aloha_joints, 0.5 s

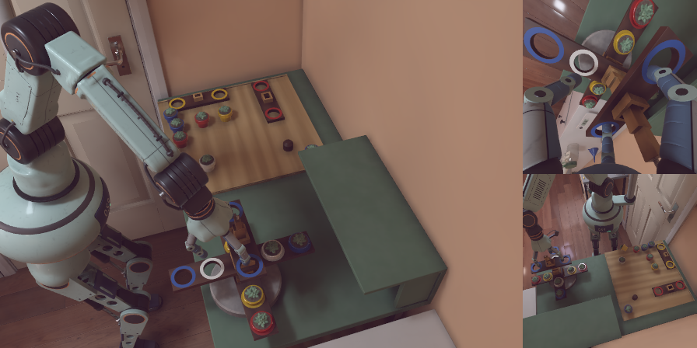R joints 41 21 101 21 47 -67, 422 -305 214, 23 5 -97, 95 20 23, 107, tips 0 -54 148, 60 28 148, -58 27 147. Torso joints 292. Base. Camera 473 -900 1130, 4 65 -76, 99 -11 -4
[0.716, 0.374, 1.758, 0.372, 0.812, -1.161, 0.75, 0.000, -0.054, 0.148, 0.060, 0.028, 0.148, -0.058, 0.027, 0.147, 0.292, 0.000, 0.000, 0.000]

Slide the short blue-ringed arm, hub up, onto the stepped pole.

[0.709, 0.432, 1.797, 0.409, 0.718, -1.204, 0.65, 0.000, -0.054, 0.148, 0.042, 0.024, 0.149, -0.041, 0.024, 0.148, 0.292, 0.000, 0.000, 0.000]
